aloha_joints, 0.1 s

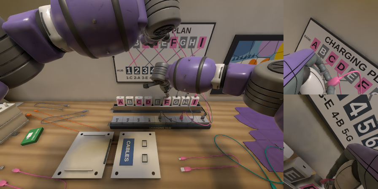R joints 131 21 -106 75 51 -76 60, 700 -152 122, 7 -41 -91, 99 -9 12, 0, tips 15 39 123, 17 55 125, 6 45 63, -10 43 55. L joints 142 14 -83 92 41 -83 150, 649 -81 401, 67 -61 -42, -67 -74 0, 4, tips 17 -33 106, 18 -59 107, 7 -45 63, -10 -43 56. Torso joints 339. Base. Head 0 33. Camera 200 0 440, 84 0 -54, 0 -100 0
[2.471, 0.241, -1.446, 1.605, 0.714, -1.449, 2.624, 0.04, 0.017, -0.033, 0.106, 0.018, -0.059, 0.107, 0.007, -0.045, 0.063, -0.010, -0.043, 0.056, 2.289, 0.373, -1.858, 1.300, 0.898, -1.334, 1.053, 0.00, 0.015, 0.039, 0.123, 0.017, 0.055, 0.125, 0.006, 0.045, 0.063, -0.010, 0.043, 0.055, 0.339, 0.000, 0.000, 0.000, -0.001, 0.571]

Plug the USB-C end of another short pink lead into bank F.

[2.471, 0.241, -1.446, 1.604, 0.714, -1.449, 2.624, 0.00, 0.018, -0.041, 0.104, 0.020, -0.050, 0.102, 0.007, -0.045, 0.063, -0.010, -0.043, 0.056, 2.281, 0.366, -1.863, 1.305, 0.873, -1.350, 1.100, 0.01, 0.019, 0.066, 0.111, 0.022, 0.027, 0.111, 0.006, 0.045, 0.063, -0.010, 0.043, 0.056, 0.339, 0.000, 0.000, 0.000, -0.001, 0.571]
